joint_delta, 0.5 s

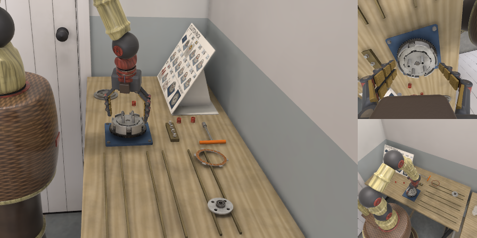R joints 1 -3 56 104 35 26 64, 432 62 902, 2 25 -97, -99 13 1, 113. Torso joints 279. Base. Camera 469 -1273 1544, 10 89 -44, 100 -8 6

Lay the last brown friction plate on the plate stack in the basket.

R532554459445359544437513 B500500500
